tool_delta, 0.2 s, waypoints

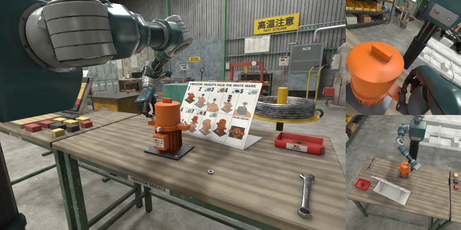R -99 203 817, 19 98 -9, -42 0 -91, 5, tips 18 32 106, 18 60 108, 6 45 63, -10 43 56, -22 42 51. Base. Camera 1190, -1 23 97, 100 4 0

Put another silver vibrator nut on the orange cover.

R499500502500500500495t500502498i501495497m500499500r500500500l501499500 B500500500
